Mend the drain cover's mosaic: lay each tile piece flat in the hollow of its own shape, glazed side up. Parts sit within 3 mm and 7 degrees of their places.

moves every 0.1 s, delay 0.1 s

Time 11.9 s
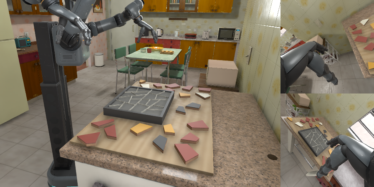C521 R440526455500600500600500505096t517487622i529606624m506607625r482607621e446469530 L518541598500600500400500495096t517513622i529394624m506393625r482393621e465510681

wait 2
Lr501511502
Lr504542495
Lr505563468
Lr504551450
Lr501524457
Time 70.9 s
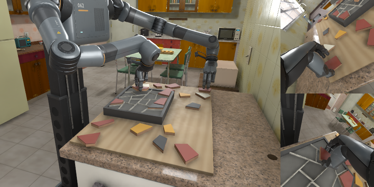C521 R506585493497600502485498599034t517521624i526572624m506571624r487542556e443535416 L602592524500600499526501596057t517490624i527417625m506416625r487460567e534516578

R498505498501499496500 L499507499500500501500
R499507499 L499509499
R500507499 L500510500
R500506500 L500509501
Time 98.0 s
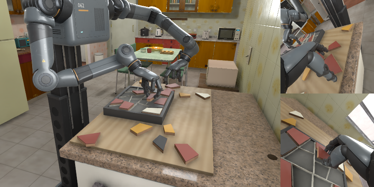C521 R521584465515599492589483457024t517524624i525566625m506564624r486543556e410564447 L557592540499600500587501549090t517506624i528400625m506400624r487459566e527501602

R499501499501501499500 L500502500
R499502498502502498500 L501505500
R499504499502501498500 L500507500
R499505500 L499509500e502501497
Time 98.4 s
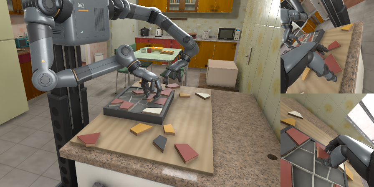C521 R521585465516598493588482456024t517524624i525566625m506564624r486543556e409564447 L558593539499600500587501549090t517506624i528400625m506400624r487459566e527501601

R499505500 L499509500
R500504500 L500507500
R500503500 L500506500
R500502500t501511497i499493498m500496498 L500504500t500497500i500502500m500503500
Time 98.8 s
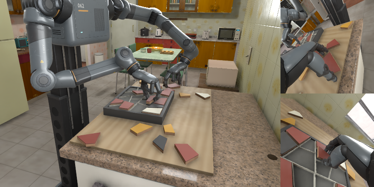C521 R521587465517598494588482455024t517524624i525566625m506564624r486543556e408564447 L558597539499600500587501549090t517506624i528400625m506400624r487459566e528503600

Rt500504499i500498499m500499499 Lt500495500i500504500m500505500
Rt500499500i500501500m500501500 Li500504500m500505500
Rt500499500m500501500 Lt500496500i500504500m500505500
Rt500498500i500502500m500502500 Lt500496500i500504500m500505500
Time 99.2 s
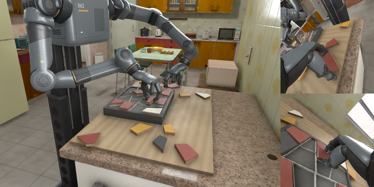C521 R521588465517598494588482455026t516523624i525567625m506565624r486543556e408564447 L558597539499600500587501548081t517502624i528404625m506404624r487459566e528503600

Rt500498500i500502500m500503500 Lt500496500i500504500m500505500
Rt500496500i501506500m500507500r500499503 Lt500501500i500499500m500505500
Rt500498500r500499505 Lm500505500
Ri500503500r500499505 Lt500494500i500502500m500501500
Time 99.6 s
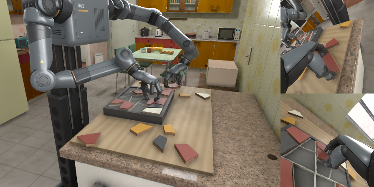C521 R521587465517598494588482455032t516521624i526570625m506569624r486543557e408564447 L558597539499600500587501549076t517500624i528406625m506410624r487459566e528503600

Rt500501500r500499505 Lt500487501i500506500m500502500r500500498
Rr500499505 Lt500483501i499508501m500504500r500500497
R500496500r500499504 L500496500t500486501m500506500
R500492500r500499503 L499490499m500508500r500500497
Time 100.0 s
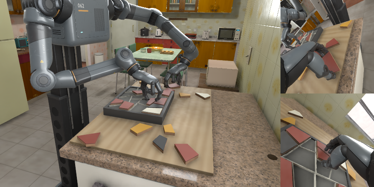C521 R521587465517598494588482455036t516520624i526573625m506572624r487541563e408564447 L558597540499600500587501549074t517498624i528406625m506409625r487459565e528503600

R500487498e504498495 L498482496499499500500t501487500i499508500m500508499r500500497
R501486494500499500500t500498500i500502500m500502501 L496477492499498500500
R503489486500496501500t500493500i501507500m500508501 L491474483500497500500t502486500r500500497
R506494477500494502500t500488500i501512500m500512500 L485475473500495500500
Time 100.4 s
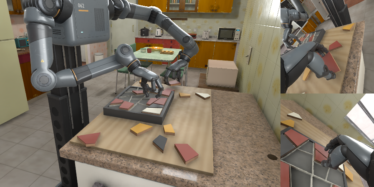C521 R521583464517598494588482456036t516520624i526573625m506573624r487540566e409563445 L557591538499600499587501550073t516499624i528407625m506410624r487459561e527499602

R509497467501491502500 L480479463500493500500
R511499460501489502500 L475484455500492501500m500506500r500499498
R512499457501489502500 L473491451500492501500e507502490
R513500455501489502500 L473497450500491500500e509505486
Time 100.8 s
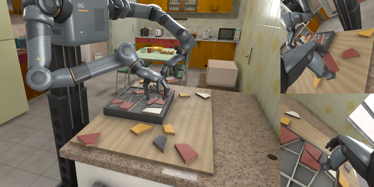C521 R525581451515599497593485468059t516509624i527585625m506584625r487540566e410560436 L548582523499600500581501558073t517499624i528407625m506411624r487459559e527497601

R513500455501488502500 L473499451499491500500r500499499e509509484
R513499456500488502500 L473499452499491500500e509511482
R512498456500489503500 L473499451499491500500e510512478
R512499456500489503500 L472499451499491501500e510512476
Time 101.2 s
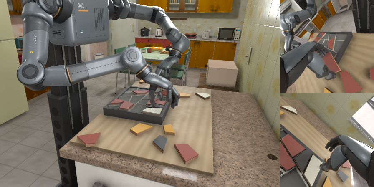C521 R531581431512599500598488485060t516508624i527585625m506585625r487540566e413552423 L536581501499600500573501568073t517499624i528407624m506410625r487458557e531501594

R512499456500488502500 L473500451499491501500e510512472
R512500456500488502500 L473500451499491500500e509513469
R512501456500488502500 L473499451499491500500e508512467
R513503456500488502500 L473499451499491500500
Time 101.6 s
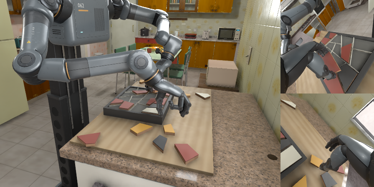C521 R536581412508600501600492503060t516508624i527585625m506585625r487540566e418542412 L524581480498600499563502577073t517499624i528407624m506410625r486458557e536506581

R512509457500489503500 L474500452499491500500
R512515458500489503500 L474501452499491500500
R511519464499490502500 L478505458499492500500
R509519469499491501500 L482509466500493500500
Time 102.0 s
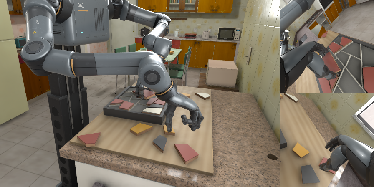C521 R541585393503600502598496521060t516508624i527585625m506585625r487540566e431533408 L512581459497600499552502585073t517499624i528407624m506410625r486458557e538512565

R505515479499494501500 L488510478500495499500
R502509488499497500500 L492509487499497499500
R500504496499499500500 L497505495
R499501499
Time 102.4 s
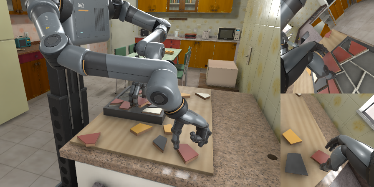C521 R544593383502600502595498530060t516508624i527585625m506585625r487540566e443528411 L506586447498600499546502589073t517498624i528407624m506410625r486458557e535519555

L500500500
L500500500
L500500500
R500502500 L500501500500500499500
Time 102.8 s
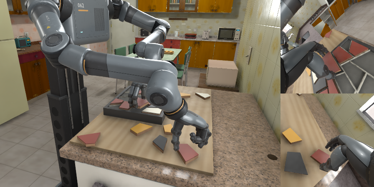C521 R544593383502600501595498530060t516508624i527585625m506585625r487540566e443528411 L506586447498600498546502589073t517498624i528407624m506410625r486458557e535519555

R500504500 L499502500500500498500
R500507501 L499504500
R500508501 L500505500
R500509500 L500506500
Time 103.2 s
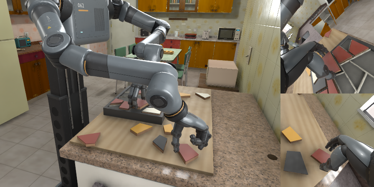C521 R544595383502600501595498530060t516508624i527585625m506585625r487540566e444529412 L506587447500600498546502589073t517498624i528407624m506410625r486458557e535520554

R500507499 L500505500
R500505500 L500503501
R500503501t500502500i500498500m500497500 L500502501t500489501i500505501m500505500
Rt500504500i500496500m500495500 Lt500496500i500502500m500502500
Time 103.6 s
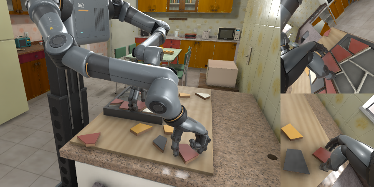C521 R544598383502600501595498530060t516508624i527585625m506585625r487540566e445529413 L506589447500600498546502589073t517498624i528407624m506410625r486458557e534521554

Rm500495500 Lt500501500i500499500m500499500
R500500500t500503500i500496500m500495500 Lt500501500i500499500m500499500
Rt500503500i500495500m500495500 Lt500502500i500498500m500498500
Rt500503500i500495500m500495500 Lt500502500i500498500m500497500
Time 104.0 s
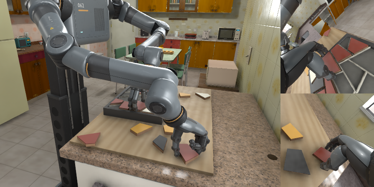C521 R544598383502600501595498530051t516512624i527580625m506579625r487540566e445529413 L506589447500600498546502589076t517500623i528405624m506409625r486458557e534521554

Rt500504500i499494500m500495500 Lt500505500i500495500m500493500r500501501
Rt500499500i499494500m500501500 Li500497500r500501505
Ri499494500m500501500 Lr500502506
Rt501504499i500498499m500498499 Lr500501506
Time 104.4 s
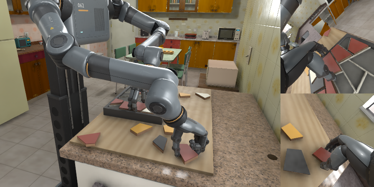C521 R544598383502600501595498530047t516512624i526575625m506576625r487540566e445529413 L506589447500600498546502589086t517505623i528401624m506403625r487459559e534521554

Rt501511499i500497499m500494499r500500498 Lr500501505
Rt501516498i500496499m500492498r500500497
R500499500i500494499 L500499500r500500502
R500495500t501515498i499493498r500500497 L500496500e502495499
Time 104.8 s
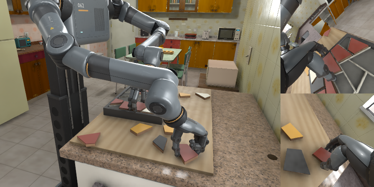C521 R544598383502600501595498530045t517514624i526574625m506575624r487540565e445529413 L506589447500600498546502589087t517505623i528401625m506402625r487460566e534521554

R500490501i499492499m500493499r500500497 L501491501
R499482503 L505486506500503499500
R498476506r500500497 L512484512500507499500t500497500i500504500m500502500
R496474515500502500500 L521486519500512500500t500494500i499506500m500504500
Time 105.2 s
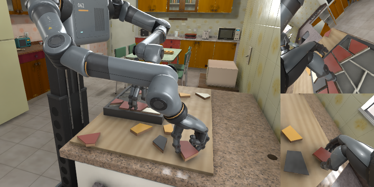C521 R544594384502600501595498530044t517514623i526574625m506575625r487540561e443529412 L507586448500600498547501588087t517505623i528401625m506402625r487460566e536518555

R494475527500505500500 L529490527501517500500i499506500m500504500
R491479541500507501500m500492498r500501498 L537495533501521500500t500495500i499506500m500505500
R488483552500509501500 L542498537501523501500t500495500m500505500
R487490559501510501500 L543500539501524501500m500505500
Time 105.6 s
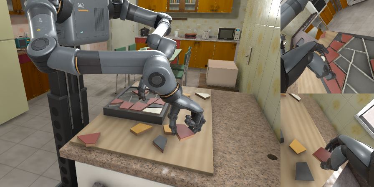C521 R542584394502600500597498524044t517514623i526574625m506575625r487540559e432532408 L519581458501600499567501574075t517499624i528409625m506406625r487460566e538510562

R486497563501511500500r500501499 L543501540501525500500t500495500i500502500m500501499
R486500563501511500500 L544501539501525500500t500499500i500501500m500501500
R486500563501511501500 L544501539501525500500i500499500
R486499562501511501500 L544501539501525500500i500499500
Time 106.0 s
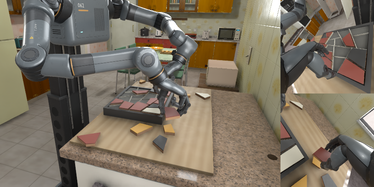C521 R535581421501600501600499508044t517514624i526574625m506575625r487542557e421540412 L538581475500600499589501546067t517494624i527412625m506410624r487460566e538509566

R486500561500511500500 L543501539502524500500e502496491
R486501561500511500500 L542502538502523500500e502495488
R486500562501510501500 L539504536501522500500
R485500561501510501500 L532510530501519500500
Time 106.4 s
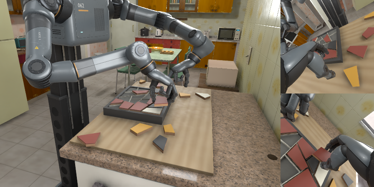C521 R529581447501600501600499490044t517514624i526574625m506575625r487542557e419550421 L557581492499600499599501511068t517495624i527411625m506411625r487460566e539508563

R486501559500510500500 L524515522502514500500
R488504552500509500500 L515518514502509499500
R490507542500508500500 L507519507501505499500
R492508529500505501500 L502516502
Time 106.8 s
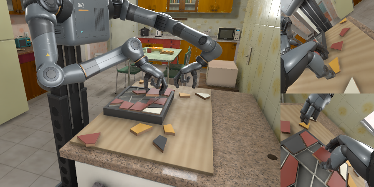C521 R523582473501600502597500476044t517514624i526574625m506575625r487542557e422558435 L568586502499600500599501489068t517495624i527411625m506411625r487460566e538510557

R495508518500503501500 L500511500
R498505507
R499501502
L500500500
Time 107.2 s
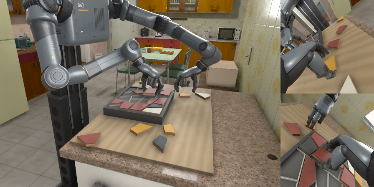C521 R521585482500600502595501470044t517514624i526574625m506575625r487542557e423560441 L568591502499600500599501488068t517495624i527411625m506411625r487460566e537513555

hold
R500500500
R499502499498499499500e499499495 L499502501
R498503499497499498500e498499494 L499505501
R499504499498500498500 L500507500
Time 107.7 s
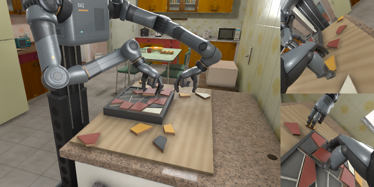C521 R521585482501600500596499471044t517514624i526574625m506575625r487542557e423560439 L568592502499600501599501488068t517495624i527411625m506411625r487460566e537514555

R499506500499500499500 L500508500
R499507500 L499509500
R500505500 L499508500
R500503500 L500506500
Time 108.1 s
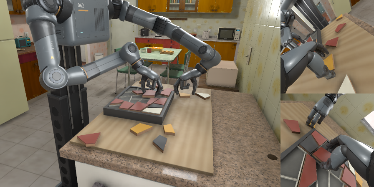C521 R521588481502600499596497471044t517514624i526574625m506575625r487542557e422560439 L568595502499600501599501488068t517495624i527411625m506411625r487460566e537515554

R500503500t500511499i500495499m500494498r500501500 L500504500t500497500i500503500m500503500
Rt500504500i500498500m500498500r500501500 Lt500495500i499505500m500505500
Rt500499500i500501500m500501500r500499500 Lt500495500i499505500m500505500
Rt500499500m500501500r500499500 Lt500495500i499505500m500505500
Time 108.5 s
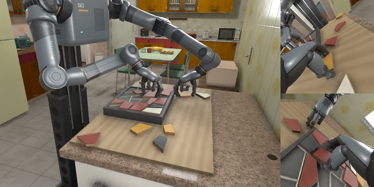C521 R521589481502600499596497471045t516513624i526574625m506575625r486543557e422560439 L568597502499600501599501488063t517493624i527414625m506413625r487460566e536516553

Rt500499500i500502500m500502500 Lt500496500i500505500m500505500
Rt500498500i500503500m500502500 Lt500496500i500505500m500505500
Rt500495500i501507500m500507500r500500502 Lt500501500i500499500m500505500
Rt500497500i501507500m500506500r500499505 Lt500499500i500501500m500501500
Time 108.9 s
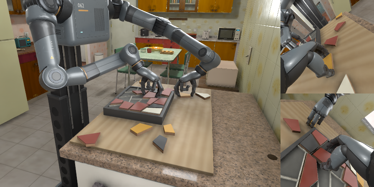C521 R521589481502600499596497471049t516511624i526576625m506577625r487542557e422560439 L568597502499600501599501488054t517489624i527418625m506419625r487460566e536516553

Rt501500500r500498506 Lt500493500i500503500m500502499r500500499
Rr500499506 Lt501487499i500506500m500504499r500500497
R499499500r500500505 L500499500t501485499i500507500m500506499
R499496500t500501500 L500495500t501487499r500500497
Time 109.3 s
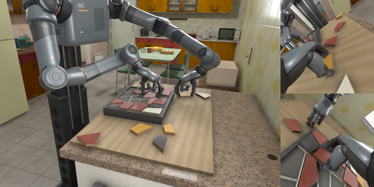C521 R521589481502600499596497471057t517509624i527583625m506583625r487540563e422560439 L568597502499600501599501488053t517489624i527419625m506420625r487460565e536516553

R500491498 L500490500t501486498i499508499m500508498r500500497
R502486493500499500500r500500501 L500483500e504489507
R503484486500498500500t500503500i500498500m500497500 L499477499r500500497e505486509
R505486474500496500500t500505500i500496500m500494500 L496475496e504487509
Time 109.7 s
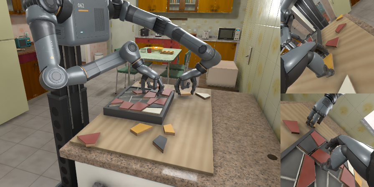C521 R521584479502600499596497472057t517510624i527583625m506583625r487540566e422559437 L568592502499600501599501488052t517488623i527419625m506421624r487460561e538512556

R508489463501494500500 L492475493500501501500t501486499m500506499r500499497
R510495454501493500500t500502500i500499500m500499500 L487479489500502501500
R510498448500493500500t500507499i500497499m500497499r500500498 L481485486500503501500
R511499446500492500500t500501500i500498500m500499500r500499500 L477492483500503502500r500499499
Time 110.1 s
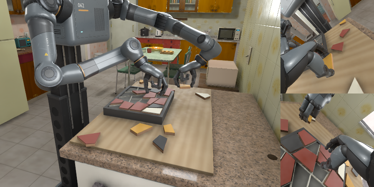C521 R524581465502600500598498479048t517514624i527579625m506578625r487540567e420555430 L565583500499600500599501486052t517488623i527420625m506421624r487459558e539509558

R511499446500492500500t500505499i500496499m500497499r500500499 L476497482500504502500
R511499446501492499500t500498500i500500501m500501500r500500501e495480473 L475500481500504502500
R511500447501492499500i500501500 L475500481500504502500e499501491
R511501448500493500500 L475499481500504502500e499500490
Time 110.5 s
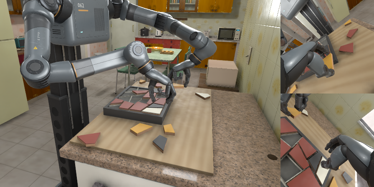C521 R530581439503600501600497493043t517518623i526577625m506577624r487540566e417545416 L553581491496600501598504480052t517488623i527420625m506421624r487458557e539510555

R510503452500493500500 L475499481500504502500e499501488
R508509460500494500500 L475500481500504502500
R506515470500496500500 L476500482500503502500
R503518482500498500500 L479503485500503502500
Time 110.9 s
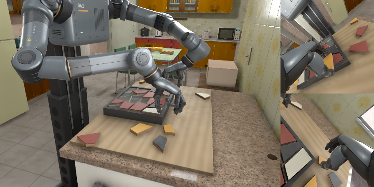C521 R533583421502600501600498502045t517516623i526578625m506578624r487540567e418540411 L543581484494600502597506475052t517488623i527420625m506421624r487458557e538510551

R501518492500499499500 L482507488
R500515498 L488509492500502501500
R499510500 L493507495
R500505501 L497504498
